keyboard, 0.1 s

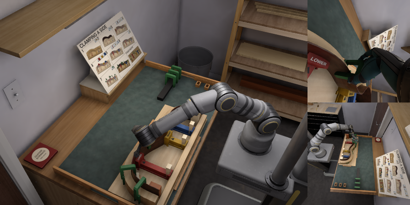R -39 968 785, 34 88 32, -65 -2 76, 39, tips 11 4 104, 12 74 105, 5 38 53. Base. Camera 1105, 0 69 72, 100 -1 0

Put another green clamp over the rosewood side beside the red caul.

> d1 f5 e1 x15
